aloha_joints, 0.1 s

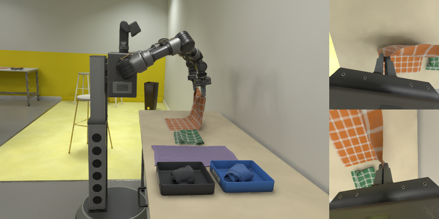R joints 119 -4 -127 79 -47 25 -92, 619 4 1084, 21 12 -97, 98 -1 21, 2. L joints 119 30 -126 87 -62 19 -49, 625 287 1082, 17 -5 -98, -28 -96 0, 6. Torso joints 781. Base. Camera 56 -1819 1385, 15 96 -22, 99 -14 5
[2.074, 0.519, -2.208, 1.521, -1.076, 0.338, -0.855, 0.06, 2.084, -0.068, -2.223, 1.372, -0.822, 0.430, -1.599, 0.02, 0.781, 0.000, 0.000, 0.000]

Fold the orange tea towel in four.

[2.055, 0.585, -2.157, 1.642, -1.101, 0.254, -0.906, 0.05, 2.085, -0.043, -2.201, 1.508, -0.817, 0.296, -1.528, 0.00, 0.781, 0.000, 0.000, 0.000]
